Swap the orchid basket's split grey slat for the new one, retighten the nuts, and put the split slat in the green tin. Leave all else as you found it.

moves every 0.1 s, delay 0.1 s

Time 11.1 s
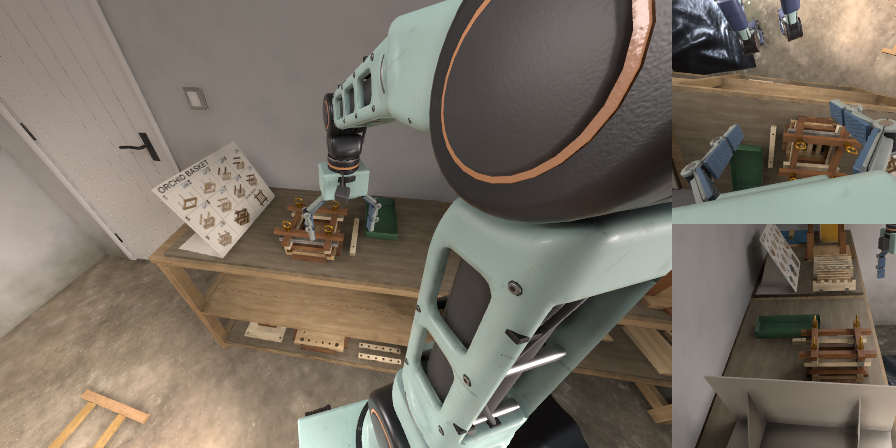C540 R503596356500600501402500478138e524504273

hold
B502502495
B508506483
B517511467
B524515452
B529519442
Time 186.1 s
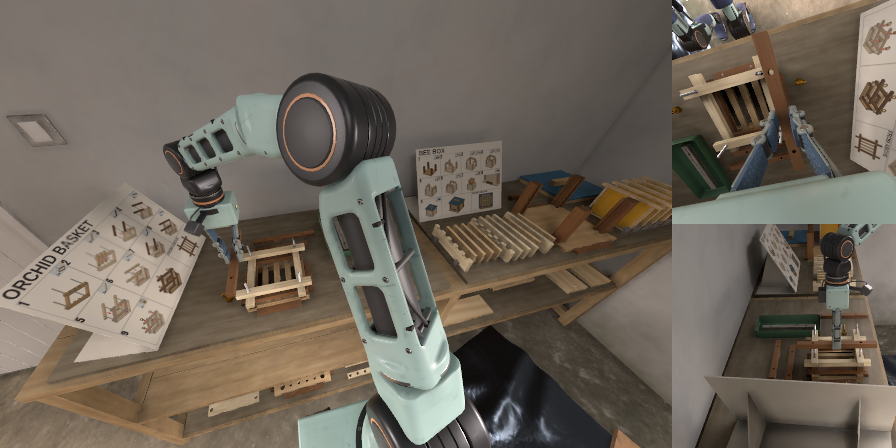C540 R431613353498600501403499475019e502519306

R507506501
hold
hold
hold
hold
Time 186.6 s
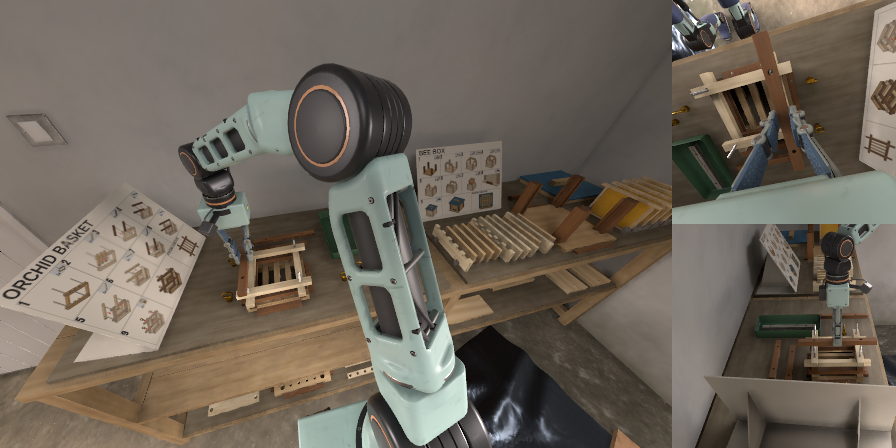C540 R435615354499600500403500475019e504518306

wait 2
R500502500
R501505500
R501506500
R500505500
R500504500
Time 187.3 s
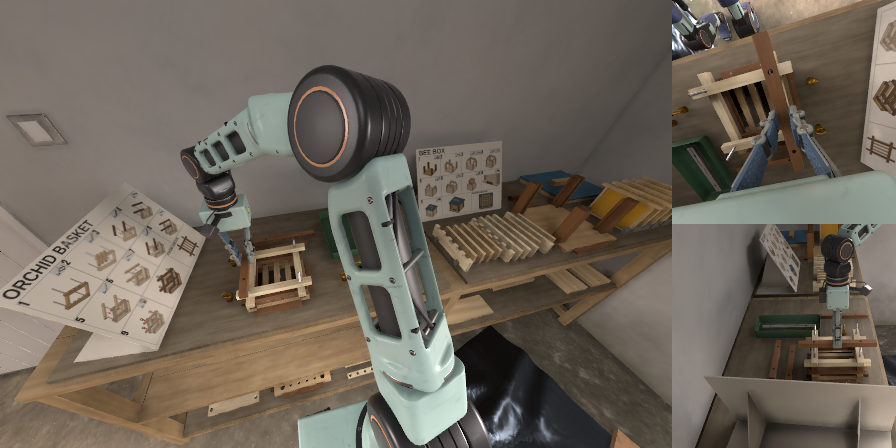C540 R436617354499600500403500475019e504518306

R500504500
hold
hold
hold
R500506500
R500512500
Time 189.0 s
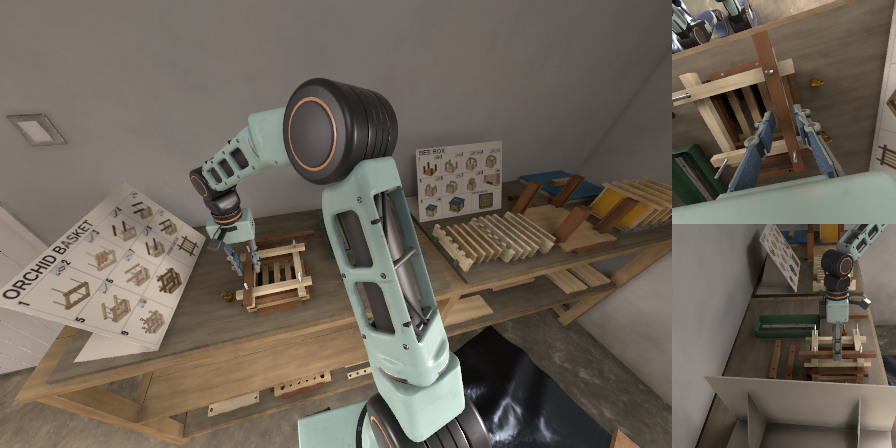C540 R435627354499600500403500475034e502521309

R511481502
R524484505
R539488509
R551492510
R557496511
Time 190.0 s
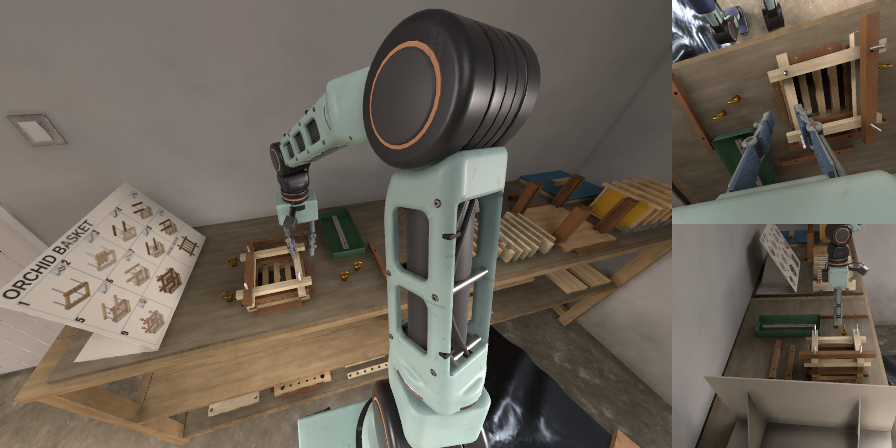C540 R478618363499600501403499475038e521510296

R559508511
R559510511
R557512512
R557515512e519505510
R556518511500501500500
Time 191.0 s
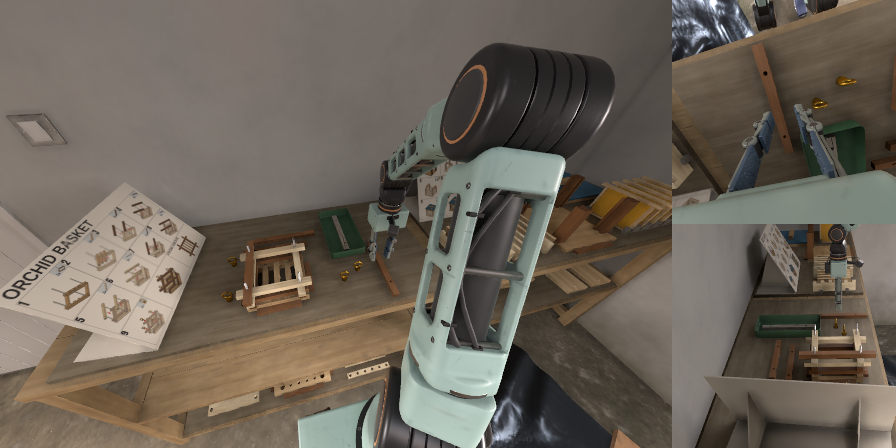C540 R536636375499600500403499477038e539515305

R502509500
hold
hold
hold
hold
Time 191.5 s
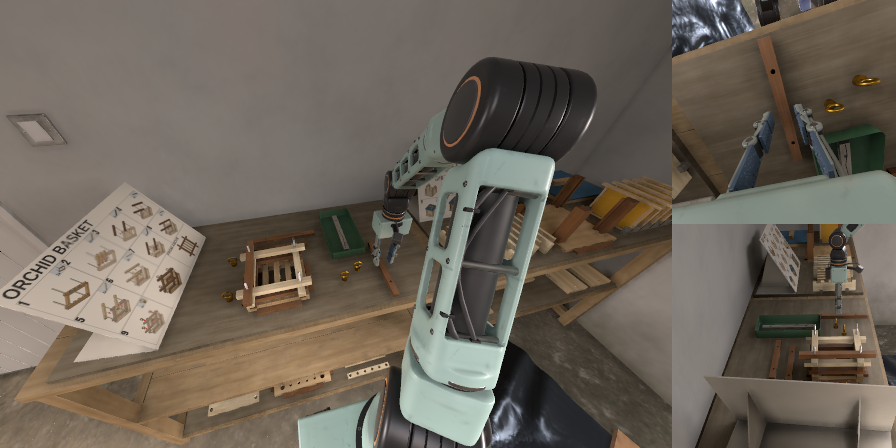C540 R539641376499600500403499477038e541516308

R499507500
R499514500
R499515500
R500511500
R500506499
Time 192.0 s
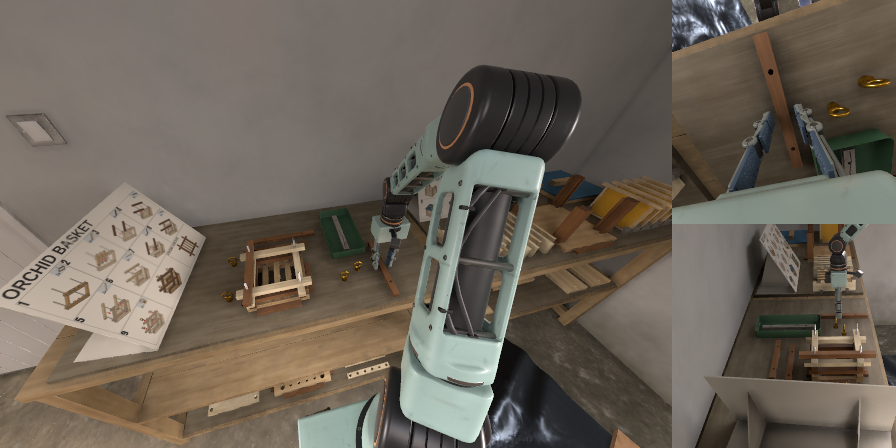C540 R539646376499600500403499477038e541518310

hold
hold
R500500500500500500462
hold
hold
hold
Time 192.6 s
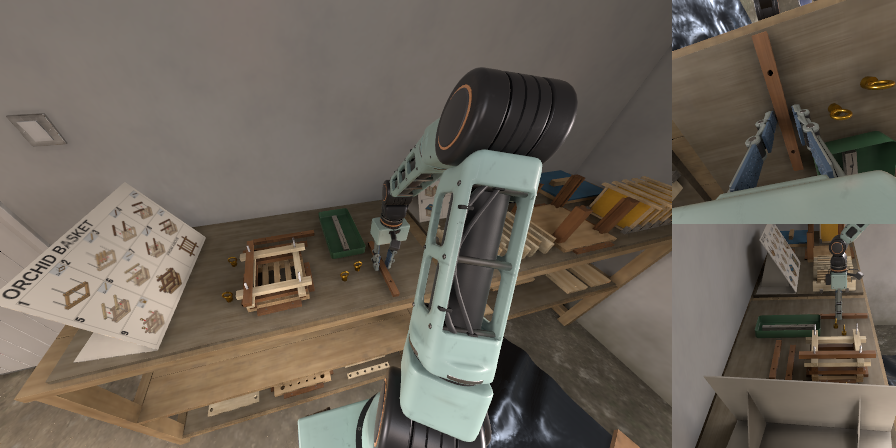C540 R539648376499600500403499477026e541519311

hold
hold
hold
hold
R499489500
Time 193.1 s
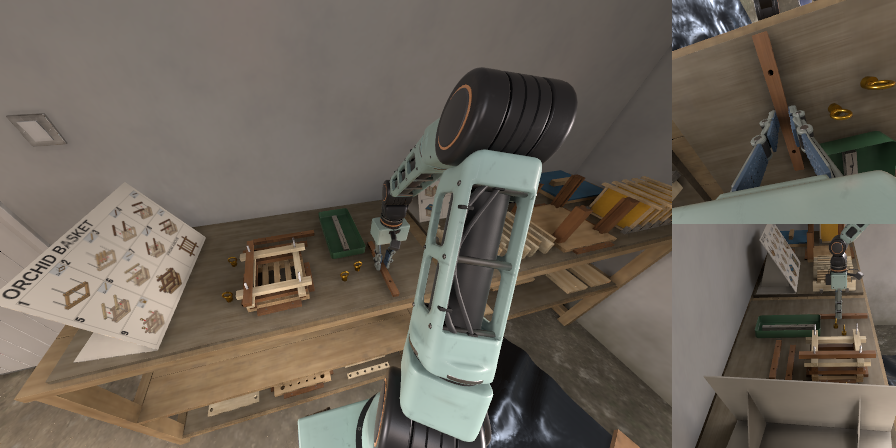C540 R539648376499600500403499477019e541519311

R497477500
R488464499
R478456497
R466455494
R456460492
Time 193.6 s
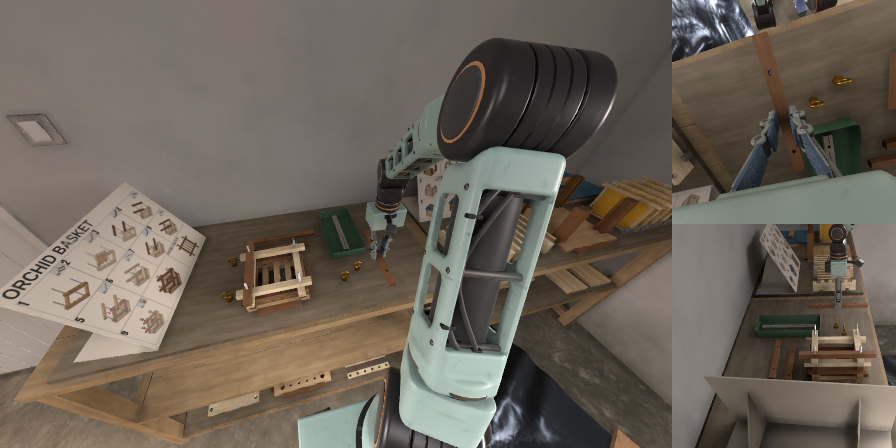C540 R531630375500600501403500477019e537513303

R449469492
R445474491499499500500
R442479490
R442484489
R440489490
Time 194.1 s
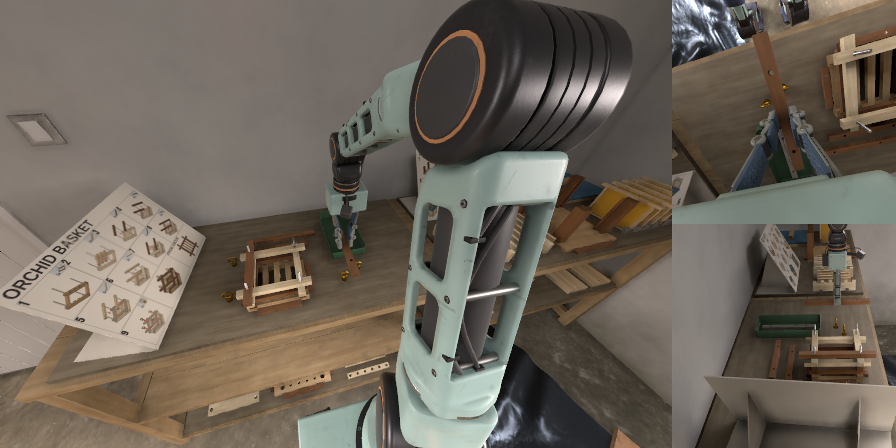C540 R502615369500600500403500476019e528509294

R441493490
R445498490500499501500
R451502491
R465506494
R481509497e497504510
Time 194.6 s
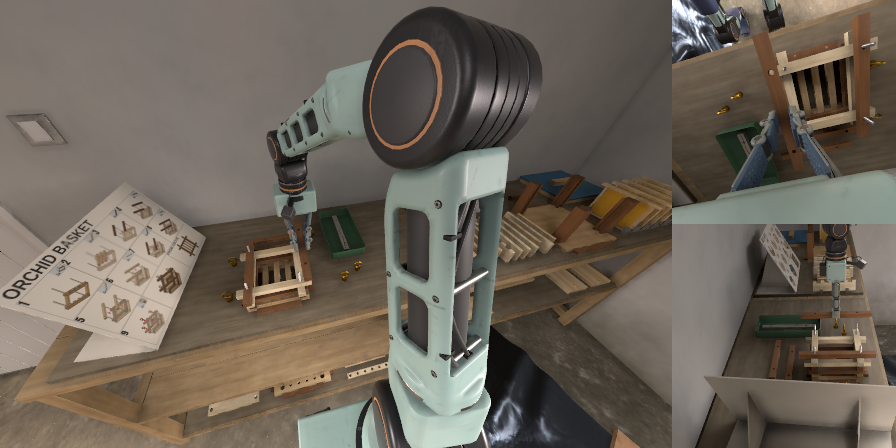C540 R472613363500600500403500475019e520510296

R493506499
hold
hold
R500500500
hold
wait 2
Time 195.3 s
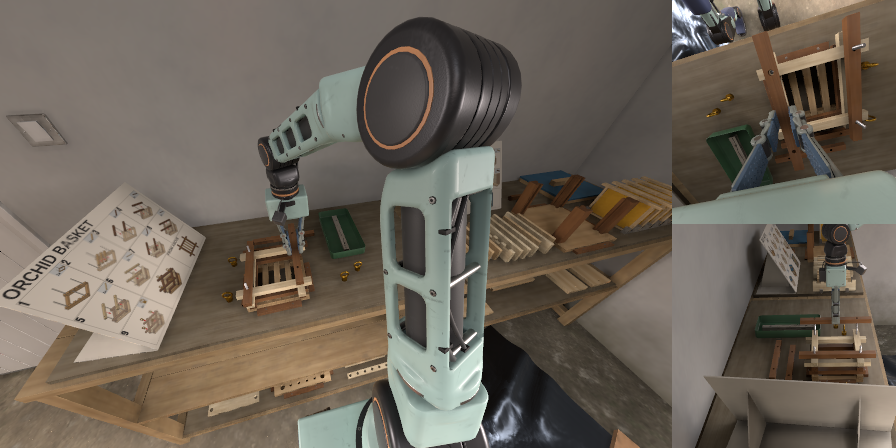C540 R469615363499600500403499475019e519511299

R500502500
R500504500
R500505500
R500504500
R500504500
R500504500
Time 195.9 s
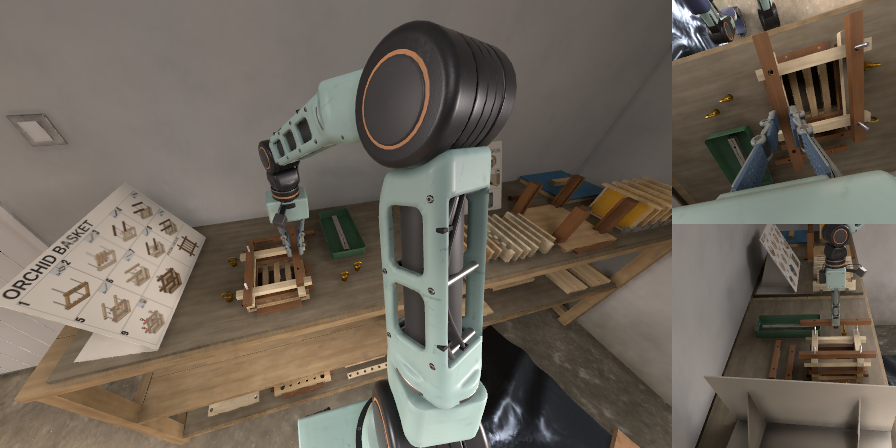C540 R469617363499600500403499475019e519512300

hold
hold
hold
R500506499
R500512500
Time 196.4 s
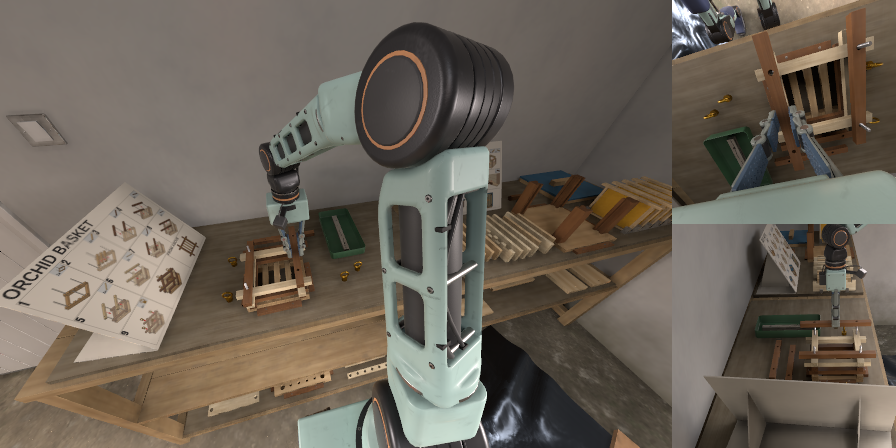C540 R469619363499600500403499475019e519512300

R500516500
R500516500
R500513500
R500509500500500500515
hold
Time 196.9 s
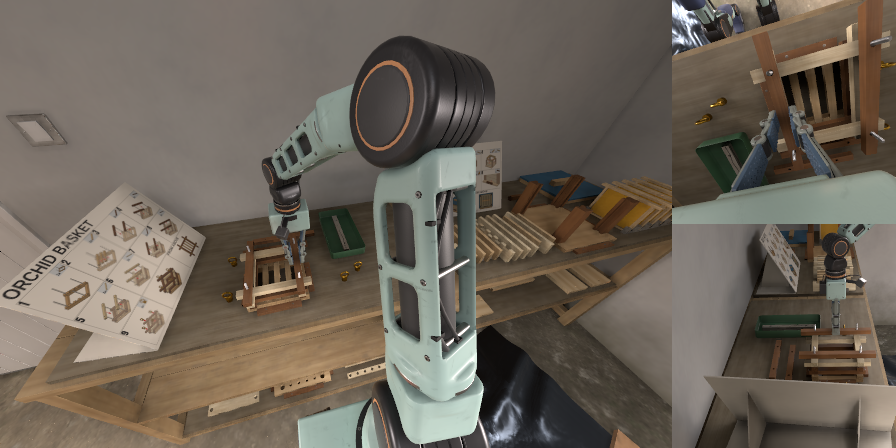C540 R469626363499600500403499475019e518513303

R501501500
hold
R500500500
hold
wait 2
R500491500
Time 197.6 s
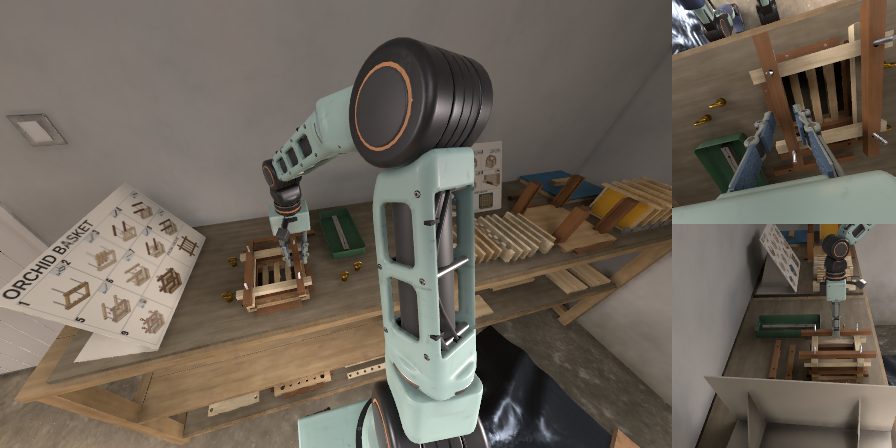C540 R469627363499600500403499475034e518514304

R500482501500499500504
R498477505501493500500
R495477511500484500500
R489482525500473500500
R483490539500463500500
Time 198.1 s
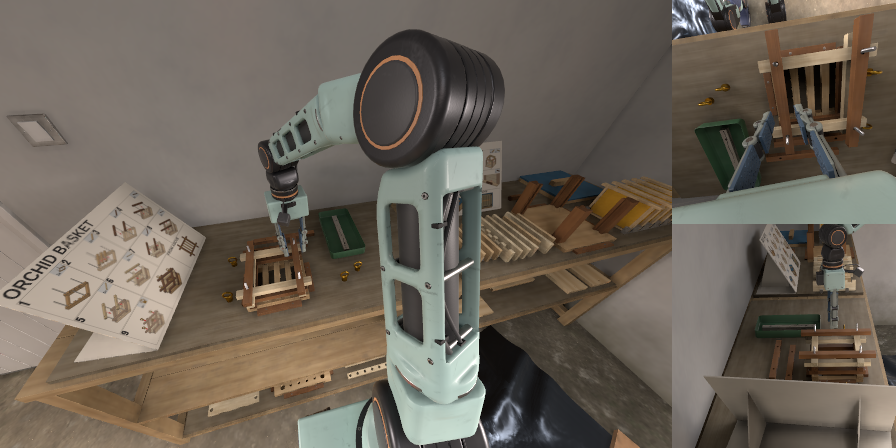C540 R468617366499600501409499458038e519513302

R479499548500459499500
R477506553500458500500
R477515554500459500500
R478521551501461500500
R479529547501462501500
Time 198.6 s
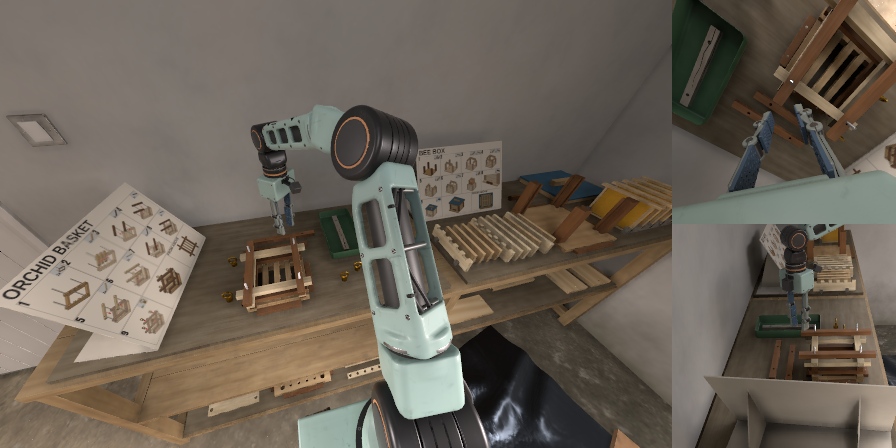C540 R456619393500600499464499407038e513530325

R482535541501464501500
R486540532502470500500
R490540520502477500500
R494531510502485501500
R497521505501492501500
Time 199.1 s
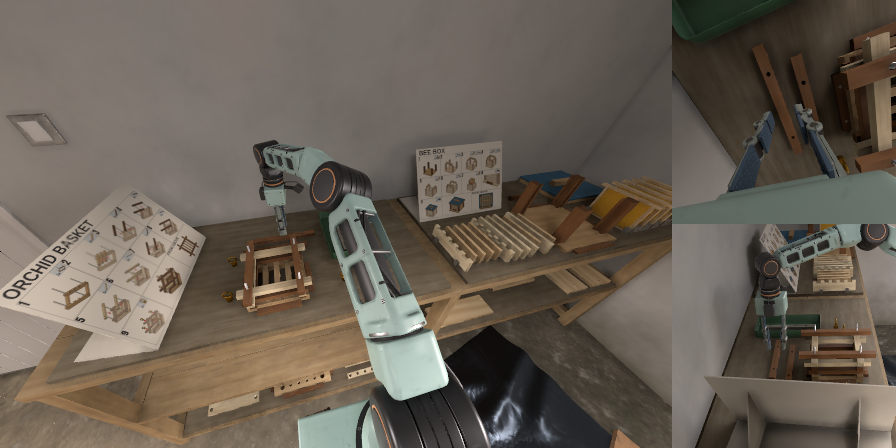C540 R449638410500600499519499402038e502557341

R499509501501497500500
hold
R500500500
hold
hold
hold
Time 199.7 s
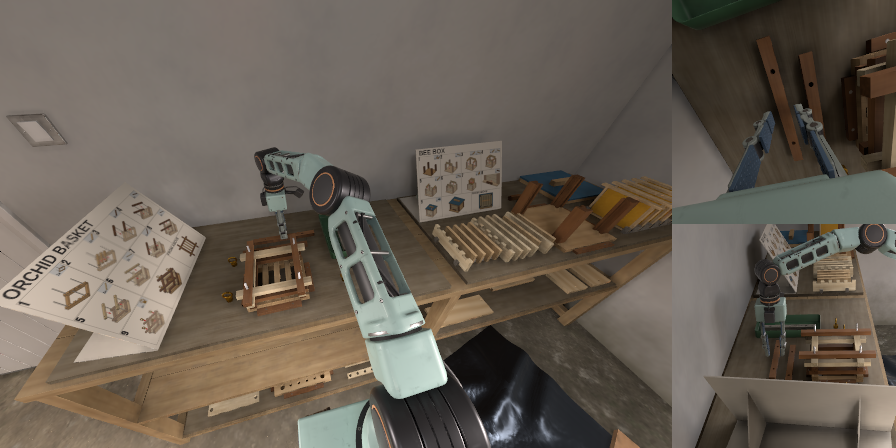C540 R448641411500600500523500403038e502559342

R500507500
R500513500500499500500
R500515500
R500512499
R500507499
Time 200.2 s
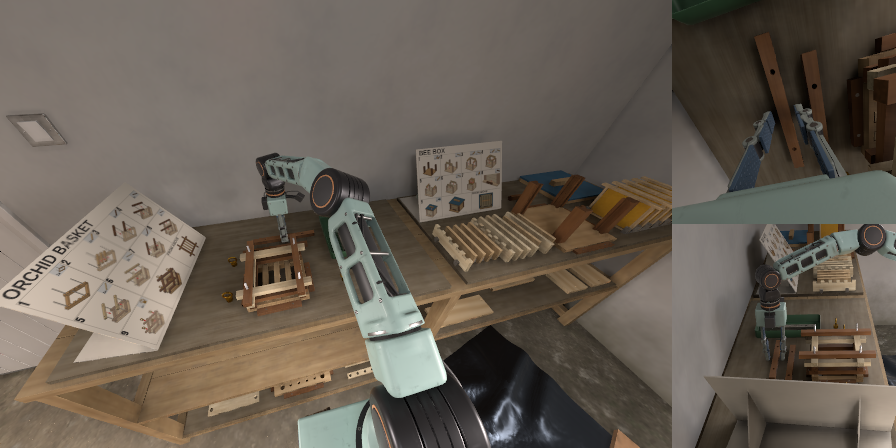C540 R448646411500600500524500403038e502561343

hold
hold
R500500500500500500462
hold
hold
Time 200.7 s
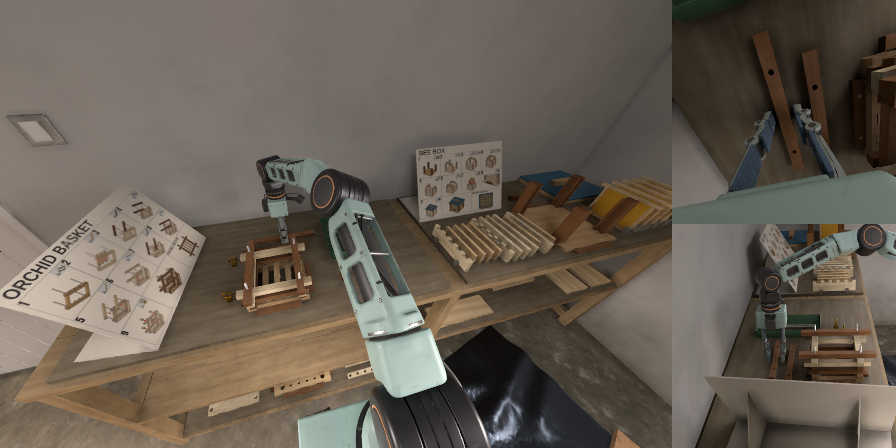C540 R448648411500600500524500403030e502561343

hold
hold
hold
hold
hold
R500489500
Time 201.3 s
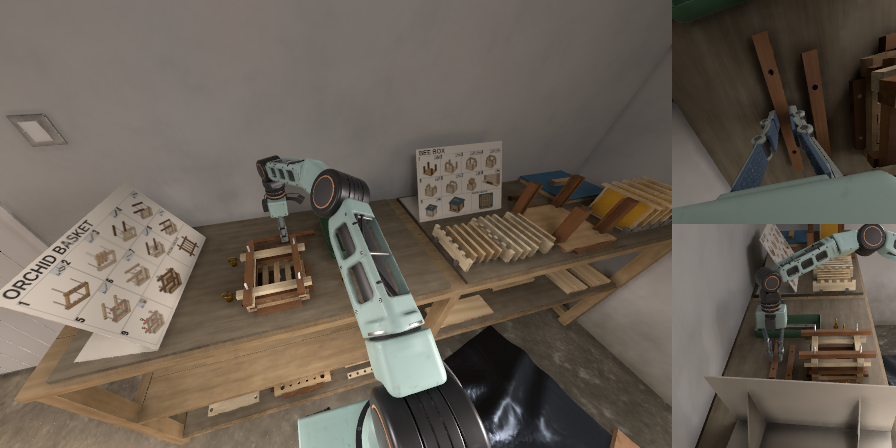C540 R448648411500600500524500403019e502561343

R500477498
R499464493e506483494
R500456487
R500452478
R499454467
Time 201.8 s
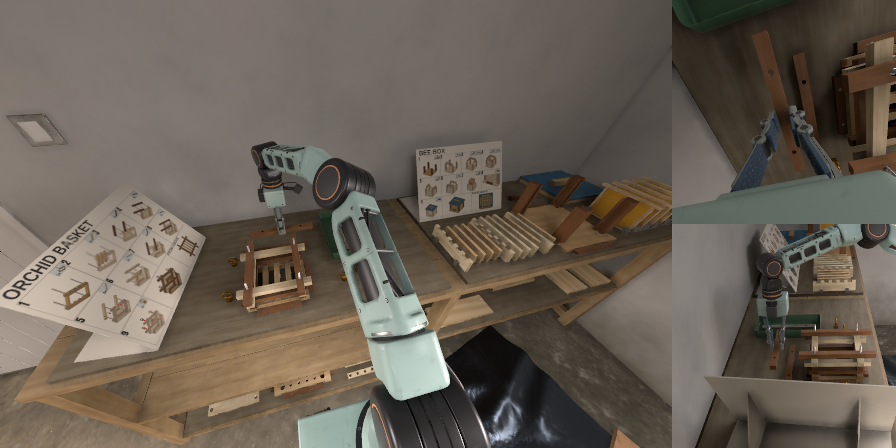C540 R448633408499600501524501403019e504553340

R499462458499499500500
R500469452
R500479451
R499490456
R499500468
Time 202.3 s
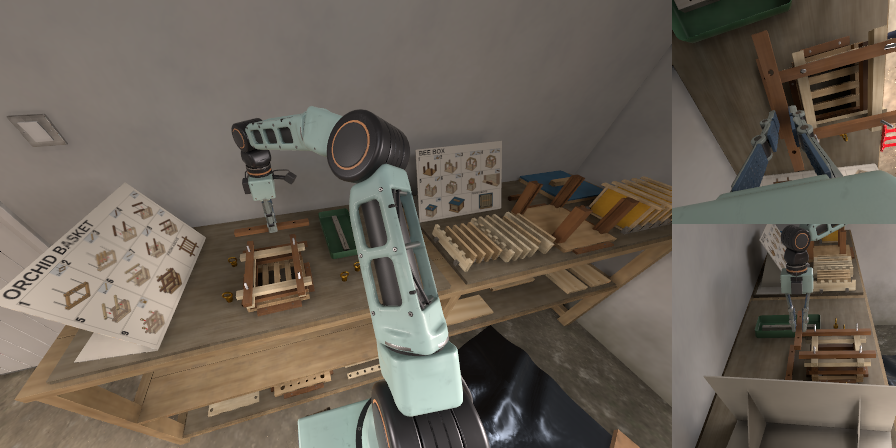C540 R448614385499600501525502403019e512531326

R500505482
R500505492
hold
hold
hold
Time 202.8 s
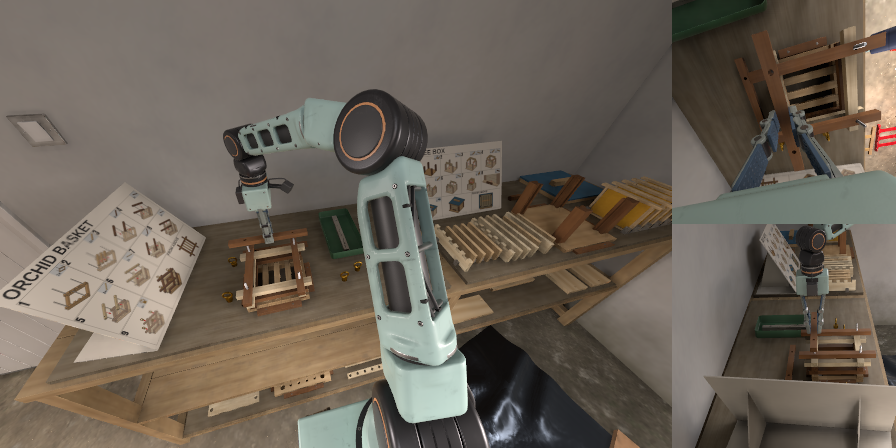C540 R448615375500600500525500403019e514526321

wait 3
R501503500
R501506499
R501507499
R500505500
R500504501
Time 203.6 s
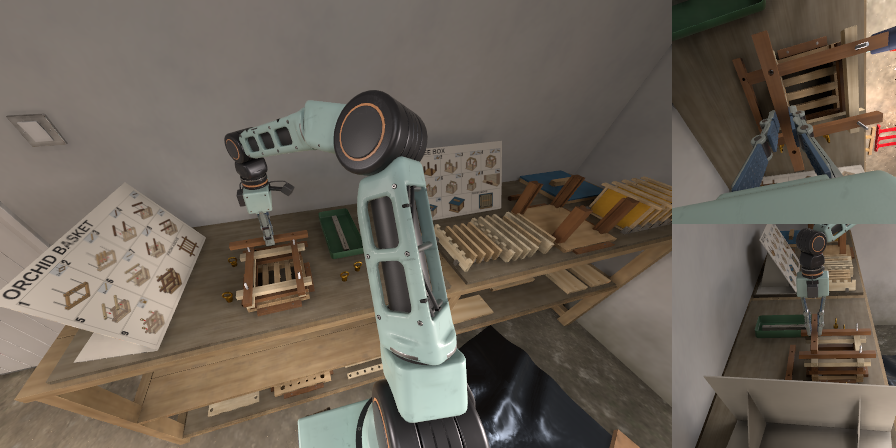C540 R448617375500600500525500403019e514526321

R500504500500499500500
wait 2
R500500500
hold
R500501500
R500506500
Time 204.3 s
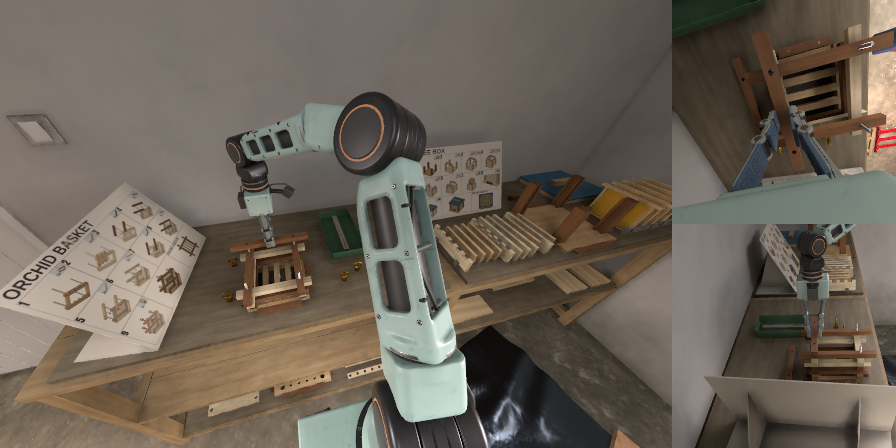C540 R448619375500600500526500403019e514526322

R500511500
R500511500
R500508500500500500515
R500505500
hold
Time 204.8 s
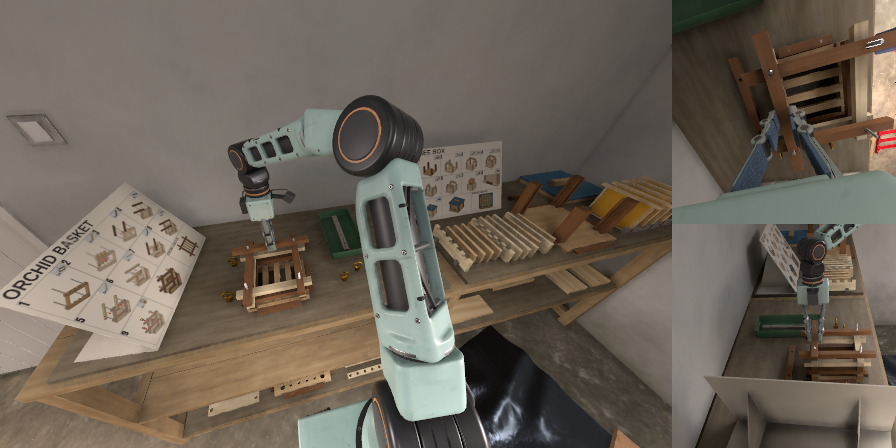C540 R448623375500600500526500403021e514528323

hold
hold
hold
R500491500
R499483501500500500504
R498480507
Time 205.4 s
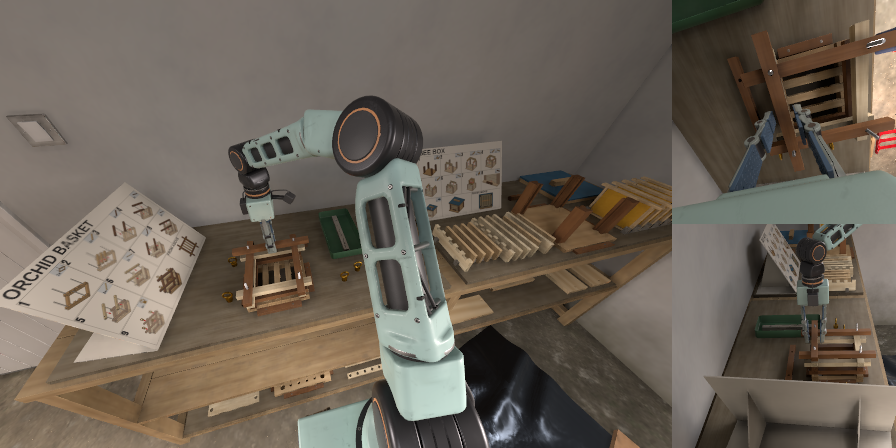C540 R448622375500600500526500403034e514527322

R496484515500501500500
R493497528
R491513537500501500500
R491531535e486535527
R493542528
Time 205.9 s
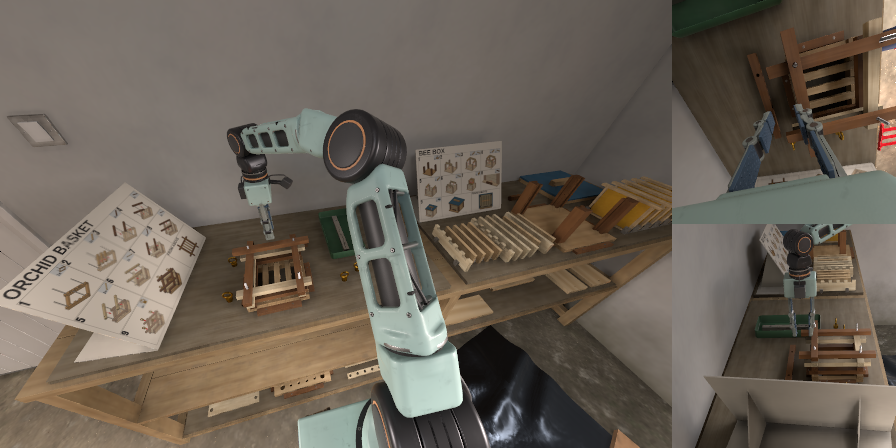C540 R445618386499600500524500403038e509534328

R496544518501501500500
R498540509
R499529503
R500519501
R500509500
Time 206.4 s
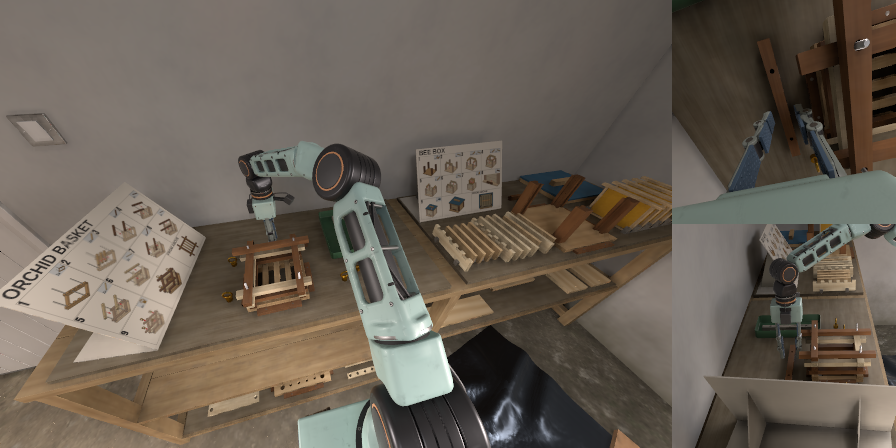C540 R443639395500600500523500403038e505547337

hold
R500500500
hold
hold
R500507500
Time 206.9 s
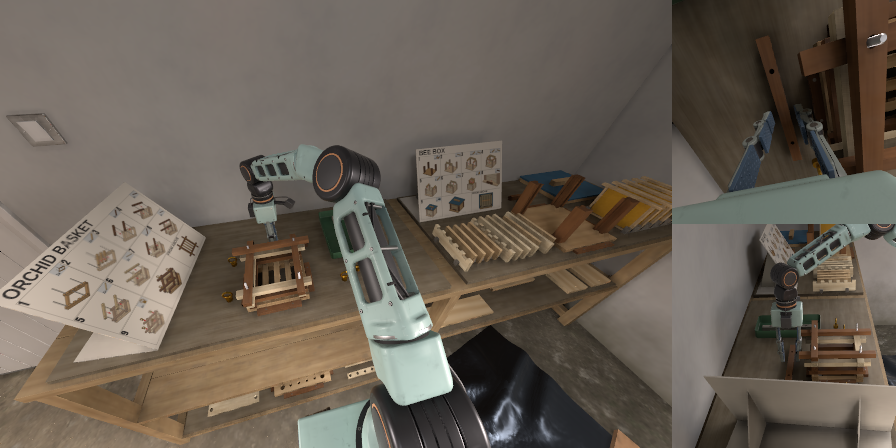C540 R443641395500600500523500403038e505548337

R500513500
R500515501
R500511501
R500506500
hold
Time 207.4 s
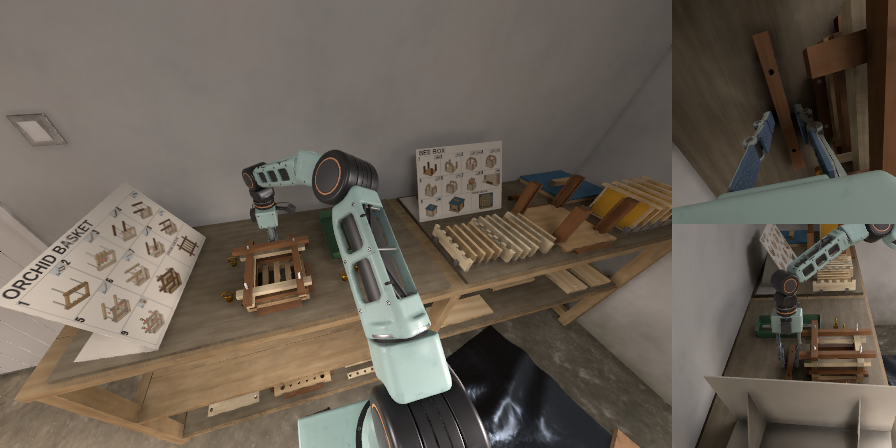C540 R443647396500600500523500403038e504550339

hold
R500500500500499500462
hold
R500500500500500500500
hold
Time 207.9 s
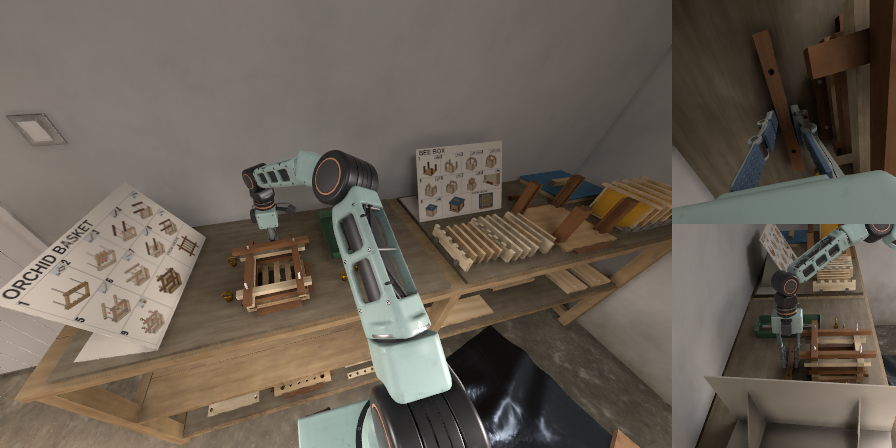C540 R443647395500600500524500403021e504550339

hold
hold
hold
hold
R500489500
R500477500
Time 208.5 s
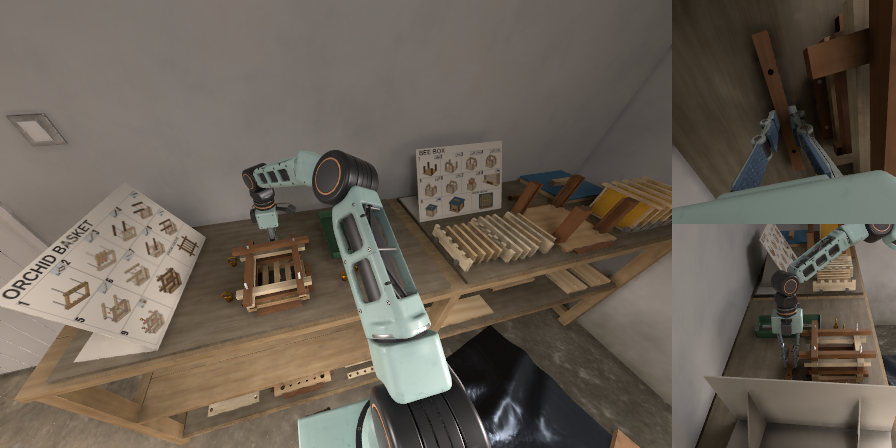C540 R443647396500600500524500403019e504550339

R500461500
R500451499
R503447492
R505451481
R508459466e518466476
